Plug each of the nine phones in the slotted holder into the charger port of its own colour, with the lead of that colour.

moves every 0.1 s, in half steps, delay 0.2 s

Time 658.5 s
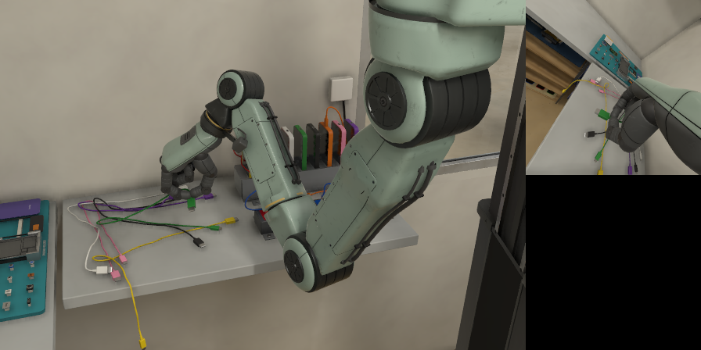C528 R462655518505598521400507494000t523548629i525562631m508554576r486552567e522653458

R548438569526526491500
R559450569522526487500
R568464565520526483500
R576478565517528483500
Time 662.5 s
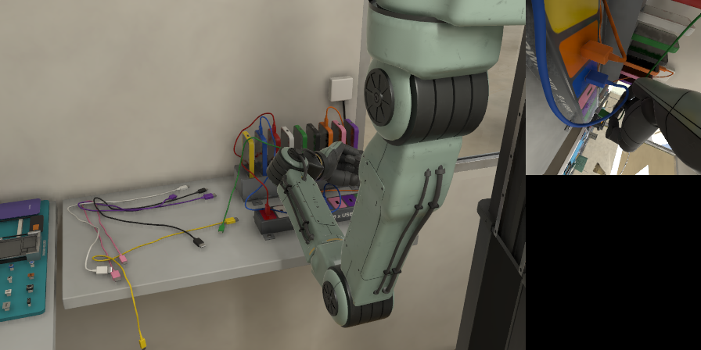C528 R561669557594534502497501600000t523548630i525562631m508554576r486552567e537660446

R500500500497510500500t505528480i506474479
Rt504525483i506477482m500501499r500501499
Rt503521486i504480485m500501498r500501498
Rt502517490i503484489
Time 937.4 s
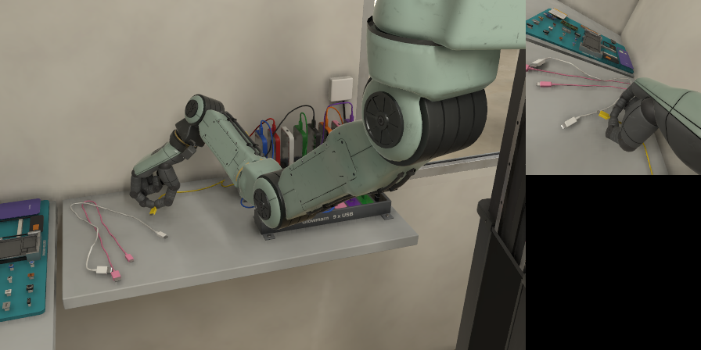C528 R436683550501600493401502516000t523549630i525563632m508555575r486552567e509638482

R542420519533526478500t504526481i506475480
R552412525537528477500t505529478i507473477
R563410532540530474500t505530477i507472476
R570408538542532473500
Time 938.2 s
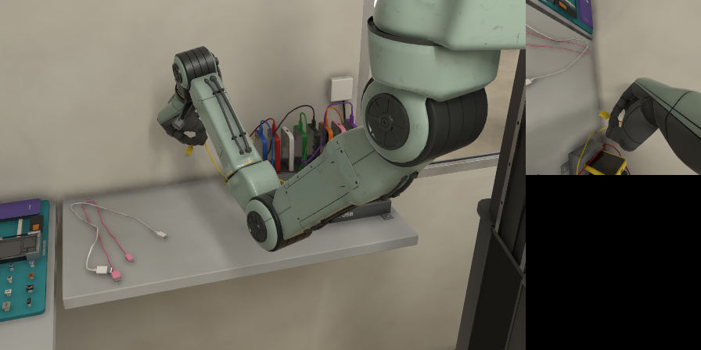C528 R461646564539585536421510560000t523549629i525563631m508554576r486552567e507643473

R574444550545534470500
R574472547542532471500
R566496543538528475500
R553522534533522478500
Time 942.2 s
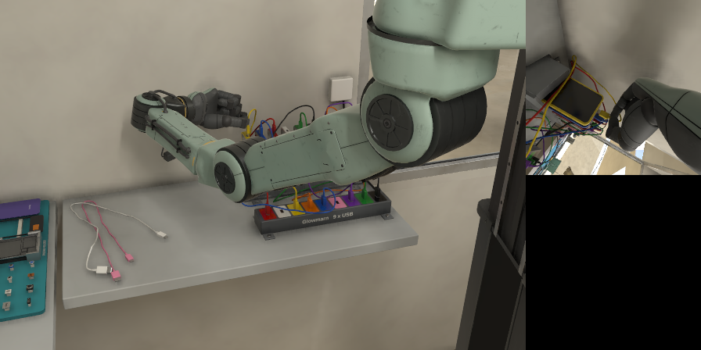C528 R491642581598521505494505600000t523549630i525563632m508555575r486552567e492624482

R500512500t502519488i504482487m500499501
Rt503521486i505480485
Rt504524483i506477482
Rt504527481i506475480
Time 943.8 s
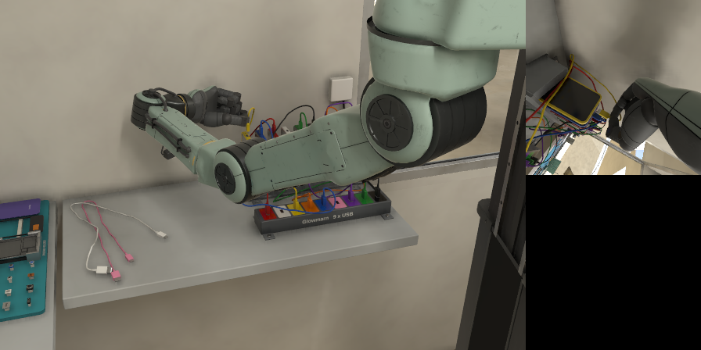C528 R491641581597522505493505600000t523549629i525563632m508554576r486552567e493624482

Rt502516490i504484489
Rt502515491i503485490m500500501r499500500
Rr500500501
Rt502515490
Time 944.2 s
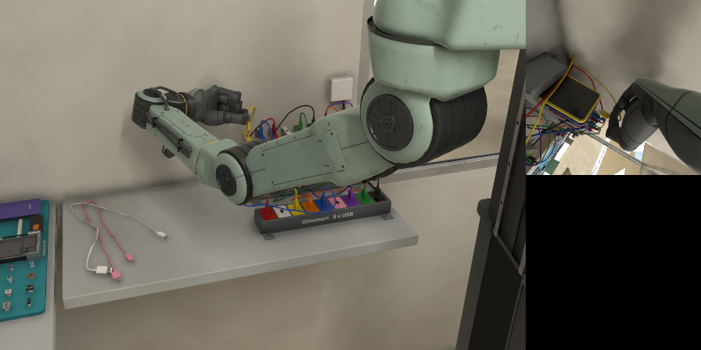C528 R491640582598521506493506600000t523549630i525563632m508555573r486553566e493625482

Rr500499501
hold
R499504499m500499501
R499510499
R499512499
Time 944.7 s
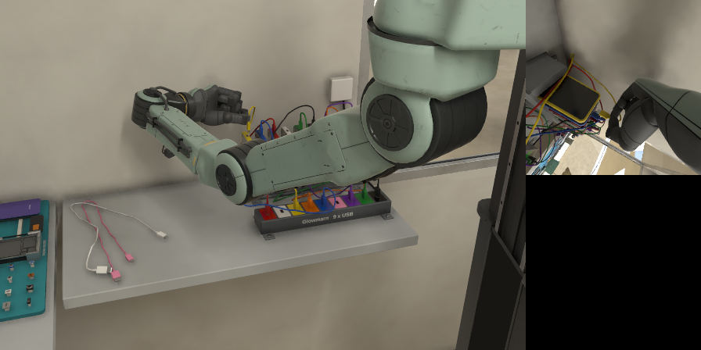C528 R491640581598521506493505600000t523549630i525563632m508555575r486552567e493625482

R500510500
R500508500
R500506500
R501508499t502517489i504483488
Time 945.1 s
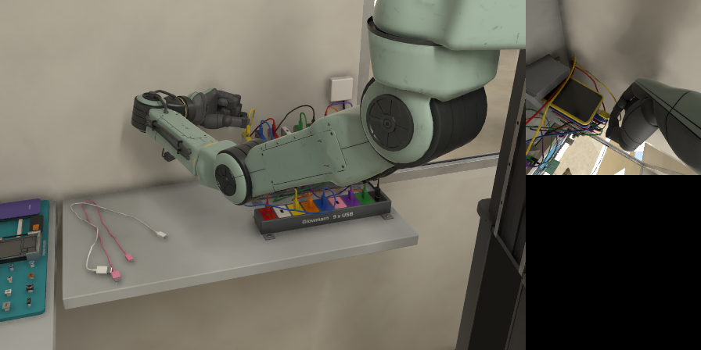C528 R491642581598521506493506600000t523549630i525563632m508554576r486552567e493625482

R499510499t502520487i504481486
R500510500t503523484i505478483
Rt504525482i506476481
Rt505528479i507474478
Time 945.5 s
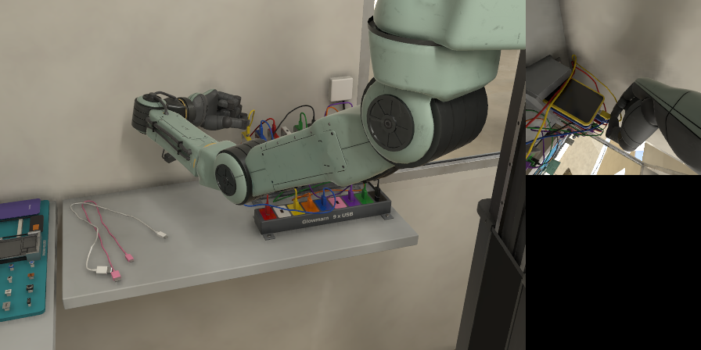C528 R491643581598521506493505600000t523549630i525563632m508554576r486552567e493624482

Rt505530477i507472476
hold
hold
R500512500
R500514500
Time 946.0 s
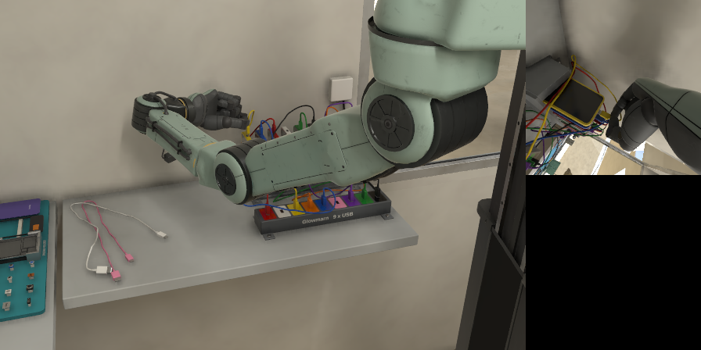C528 R491643581598521506493505600000t523549629i525563632m508554576r486552567e493624482

R501514499
hold
hold
R501502501
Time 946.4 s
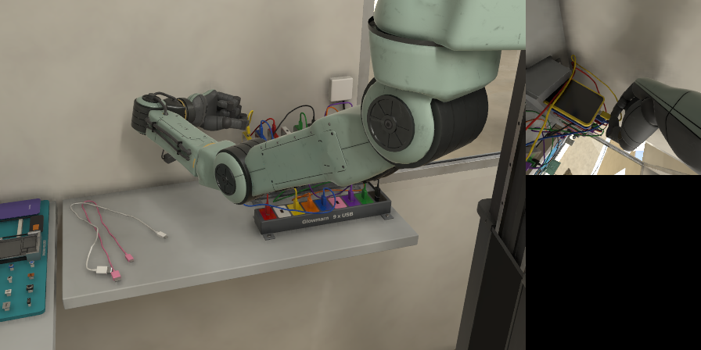C528 R490643581597521506492505600000t523550629i525563632m508554576r486552567e493624482

R501490499500500500500
R503488500
R504488501t505528478i507473477
Rt504525482i506476481m500501499r500501499
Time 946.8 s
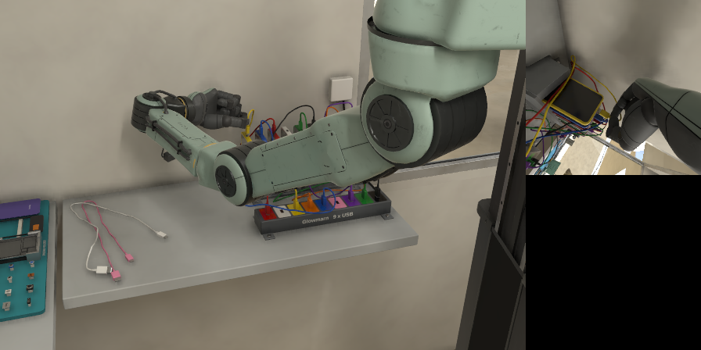C528 R490642581597522506492505600000t523550629i525563632m508554576r486552567e493625482

Rt503521485i505479484m500501497r500501498
Rt502517489i504482488
Rt502515491i504485490m500500499
Rm500500501r500500501
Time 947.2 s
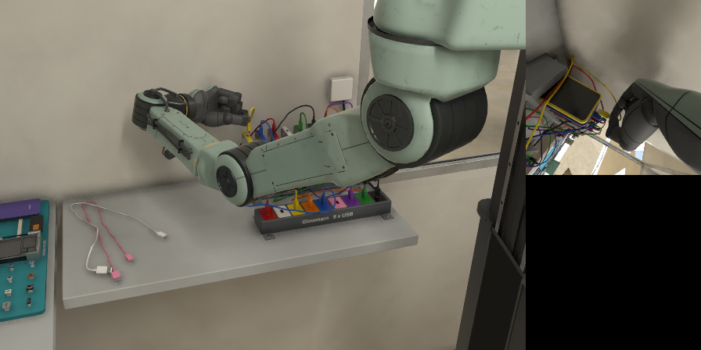C528 R491641581597521506492505600000t523549629i525563632m508555574r486552566e493625482

Rm500500502
hold
Rr500500501
hold
R496502499499504499500
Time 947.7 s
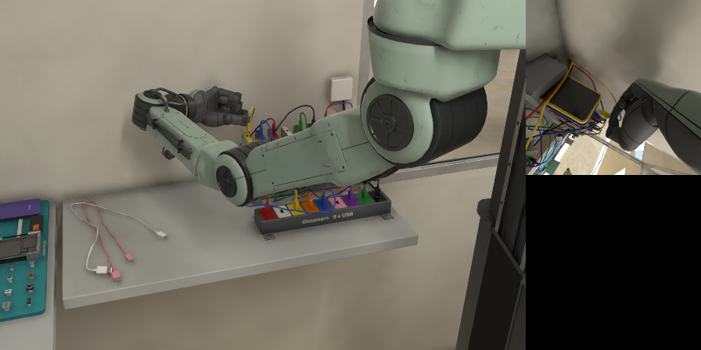C528 R491641581597521506492505600000t523549630i525563632m508555575r486552566e493625482

R494502498499508499500m500499501
R494502498497508500500t502517489i504483488
R497504497497508500500t502515490i504484489
R499504499497506500500
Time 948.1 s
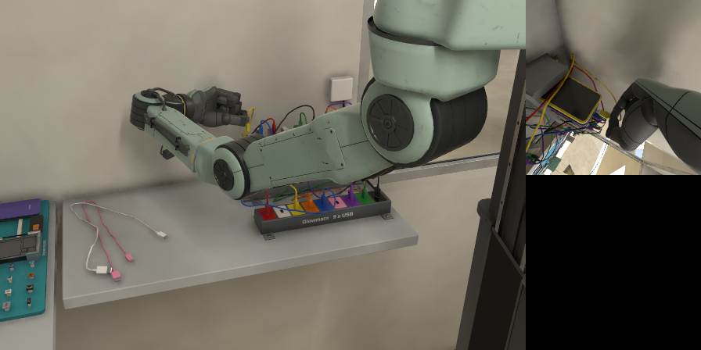C528 R490641581598521503495505600000t523549630i525563632m508554575r486552567e491622483

R500506500
R500508500
R500508500
R500508500
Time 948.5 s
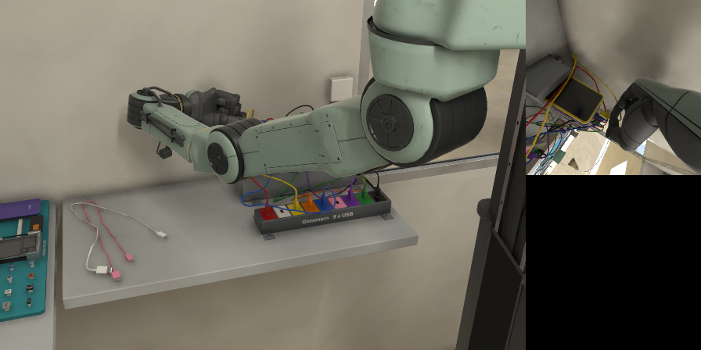C528 R490642581598521499500507600000t523549630i525563632m508554576r486552567e489616486

R501510499t502517489i504483488
Rt503520487i505481486
Rt503523484i505478483
Rt504525482i506476481
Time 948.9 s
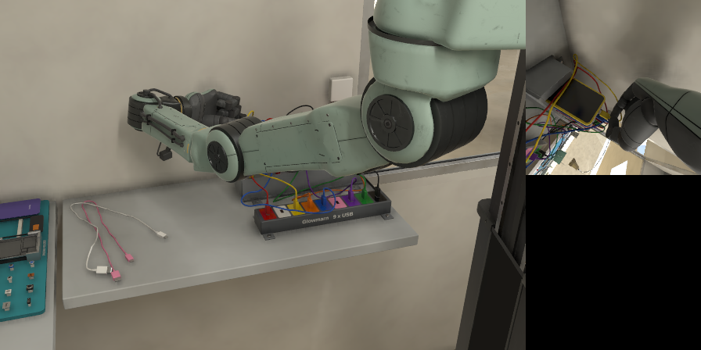C528 R490643581598521499500507600000t523549630i525563632m508554576r486552567e489616486

Rt505528479i507474478
Rt505530477i507472475
hold
R500508500
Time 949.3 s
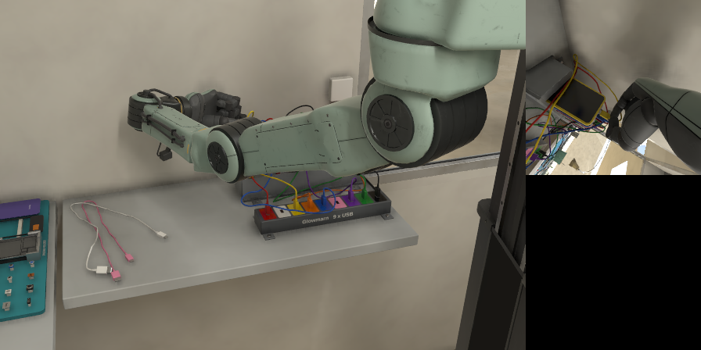C528 R490643581598521499500507600000t523549629i525563632m508554576r486552567e489616486

R500512500
R500516500
R501518499
R503518500
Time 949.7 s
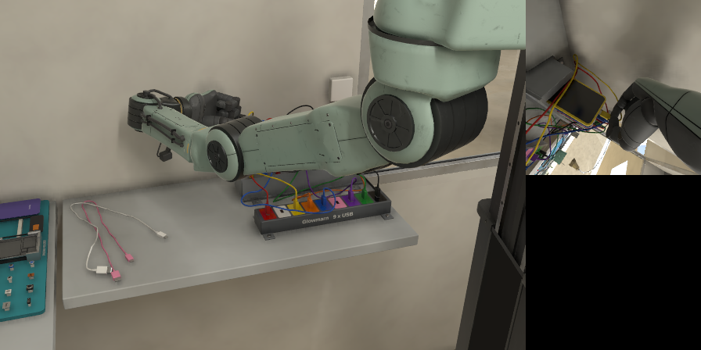C528 R490644581598521499500507600000t523550629i525563632m508554576r486552567e489615486

R501514501
hold
R500514500
hold
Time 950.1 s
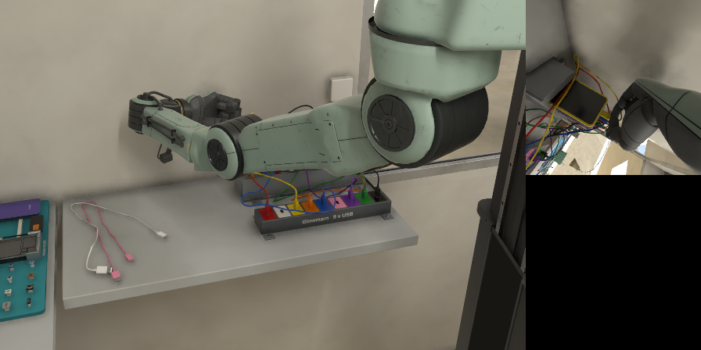C528 R490645581598521499500507600000t523550629i525563632m508554576r486552567e489615486

hold
R500506500500500500500t504526481i506475479m500500501r500499501
R500500500t502510493i503490490m500499506r501498505
R500498500t500490498i499510497m500498509r500498508
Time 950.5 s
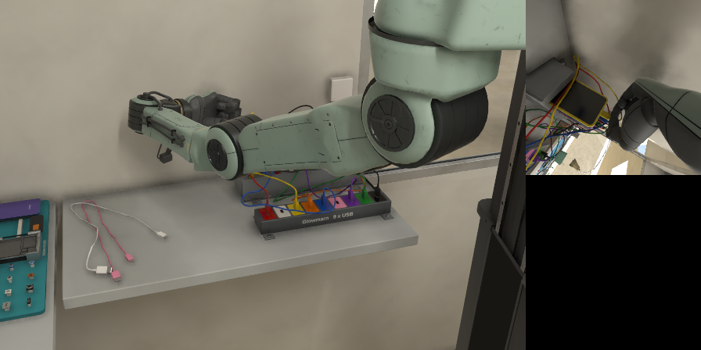C528 R490645581598521499500506600000t523550629i525563632m508554576r486552567e489615486

R500498500t499482501i498518499m500499508r501497511
R500498500t500479503i498519500r500498508
R500494500t500487502i499512501m500500503r500499505
R499494499t500497499i500503500m500500505
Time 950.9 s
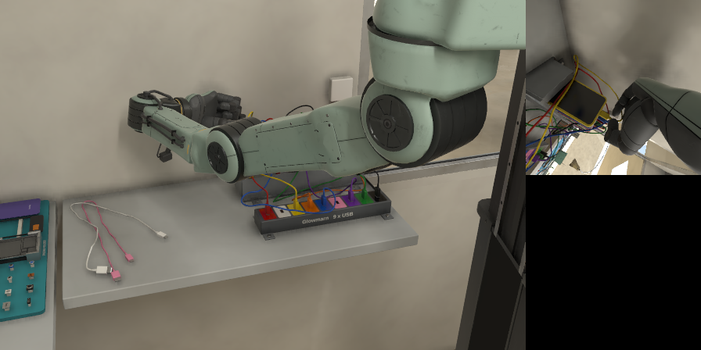C528 R490644581598521499500507600006t522538629i524575630m508552584r487549577e489616486

R497494497i500499500
R493492496
R488492495
R480490493
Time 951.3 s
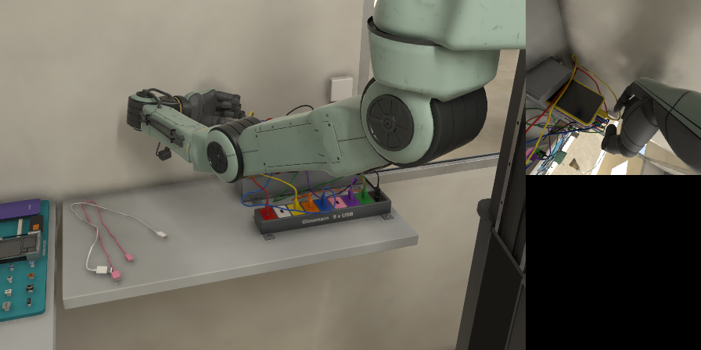C528 R489643581598521499500506600016t522531629i523582630m508552589r486549580e489616486

R473484492
R467476489
R461474487499498501500
R458472484495492503500
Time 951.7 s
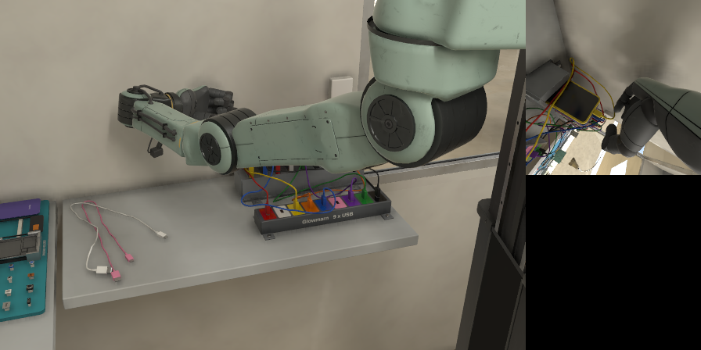C528 R484640579598521499500507600016t522531629i523582630m508552590r486549580e486612486

R459474480489488506500
R462482477485482508500
R465486477481478510500
R466490475479476508500
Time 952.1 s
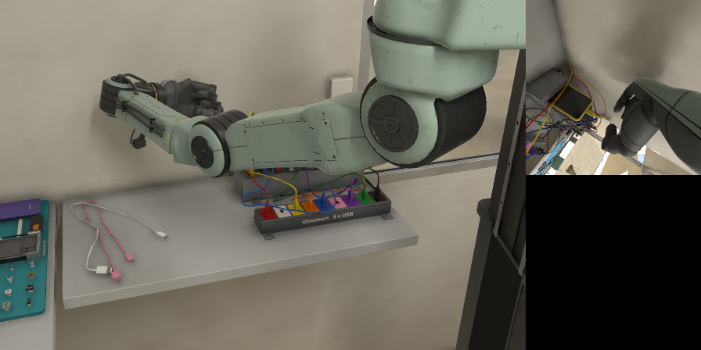C528 R475634575597525505492512599016t522531629i523582630m508552590r486549580e483611483

R466496472475472510500
R466504469470466513500
R465510467467462516500
R465518464464460519500
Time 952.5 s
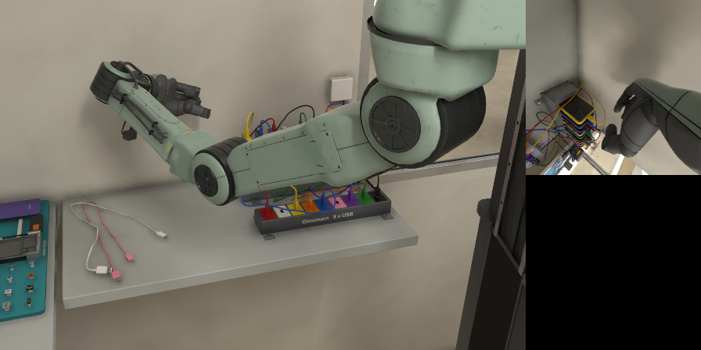C528 R467633570592535520470528591016t522531629i523582630m508552590r486549580e484621477

R467528462461458519500
R469536462459456519500
R472542462459456519500
R474544460459456519500
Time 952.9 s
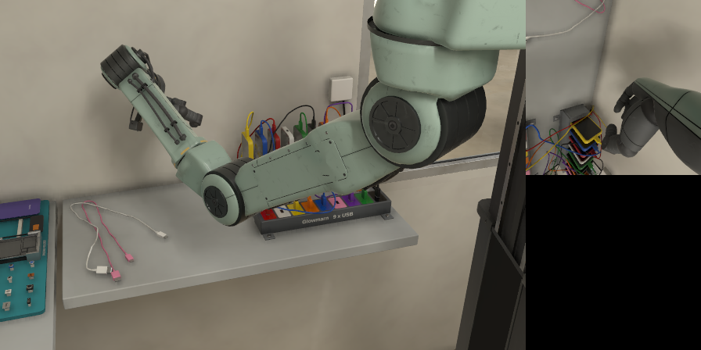C528 R458639563576554535438544565016t522531629i523582630m508552590r486549580e488629473

R474544460459456519500
R474542463459458519500
R474544463459458519500
R475548465457456521500
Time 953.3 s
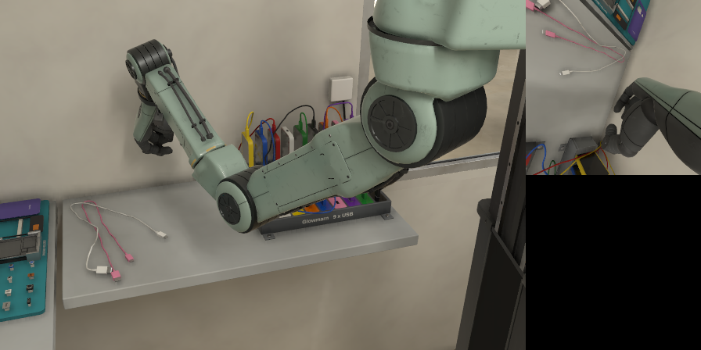C528 R451649554554575539416548524016t522531629i523582630m508552590r486549580e494634474

R477550466457456521500
R478550467459458519500
R478552470459458519500
R481550473460458518500
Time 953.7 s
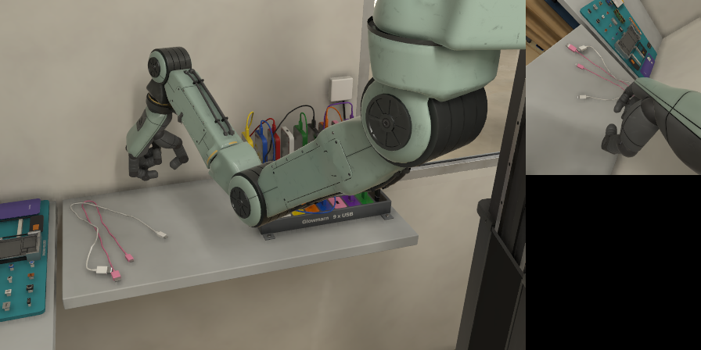C528 R444660545530591528409536480016t522532629i523582630m508552590r486549580e499634478

R483548474463462518500
R486546480470470516500
R489544482477476511500
R492540485481482507500
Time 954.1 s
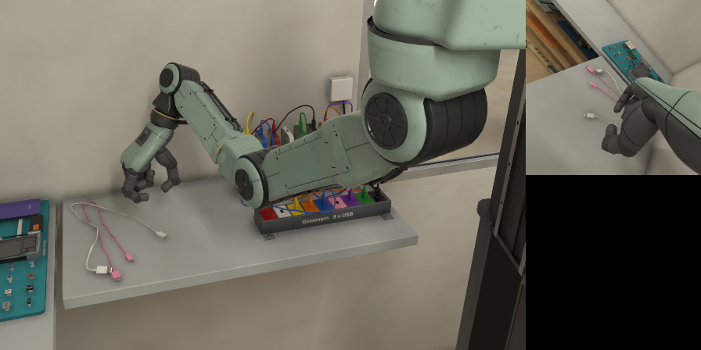C528 R438671538511599508417513446016t522532629i523582630m508552590r486549580e501629485

R494538489486486506500
R497530495490492505500
R499520499
R500512500
